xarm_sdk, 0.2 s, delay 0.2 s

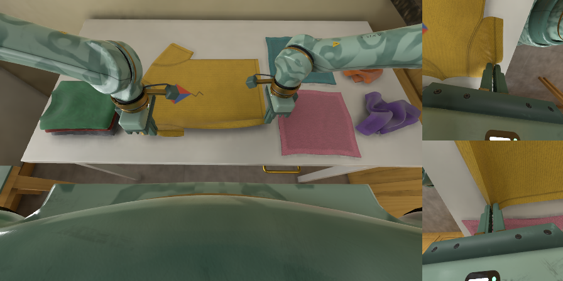R 404 -189 825, -17 0 -99, 99 0 -17, 4. L 337 168 878, -9 1 -100, -100 1 10, 4. Base. Head 0 69. Camera 146 0 1289, 36 0 -93, 0 -100 0
right.set_servo_cartesian([404.0, -188.9, 825.4, -170.4, -0.3, 90.0])
right.set_gripper_position(32)
left.set_servo_cartesian([337.2, 168.4, 878.1, 174.5, 0.4, -90.6])
left.set_gripper_position(32)
base.move(0.0, 0.0, 0.0)
head.move(0.1, 68.8)

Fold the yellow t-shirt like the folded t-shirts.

right.set_servo_cartesian([421.3, -188.8, 836.4, -164.9, 0.0, 89.9])
right.set_gripper_position(14)
left.set_servo_cartesian([383.8, 168.4, 907.2, 171.1, 0.7, -90.6])
left.set_gripper_position(42)
